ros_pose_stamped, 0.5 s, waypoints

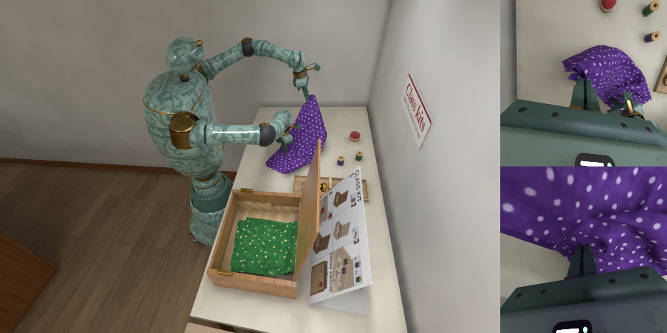R 474 18 15, 1 1 -100, 41 -91 0, 3. L 626 163 238, 25 -7 -96, -30 -95 -1, 3. Base. Camera 362 -1029 959, -6 71 -70, 99 -5 -14
right_pose: {position: {x: 0.4744, y: 0.0184, z: 0.0153}, orientation: {x: -0.978, y: -0.209, z: -0.003, w: 0.002}}
right_gripper: {position: 0.0027}
left_pose: {position: {x: 0.6263, y: 0.1625, z: 0.2379}, orientation: {x: 0.979, y: -0.152, z: 0.132, w: 0.018}}
left_gripper: {position: 0.0027}
base: {forward: 0.0000, left: 0.0000, turn_left: 0.000}

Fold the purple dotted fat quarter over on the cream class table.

right_pose: {position: {x: 0.4737, y: 0.0180, z: 0.0106}, orientation: {x: -0.978, y: -0.209, z: 0.000, w: 0.002}}
right_gripper: {position: 0.0048}
left_pose: {position: {x: 0.6199, y: 0.1717, z: 0.2849}, orientation: {x: 0.980, y: -0.152, z: 0.128, w: 0.015}}
left_gripper: {position: 0.0000}
base: {forward: 0.0003, left: -0.0001, turn_left: 0.001}
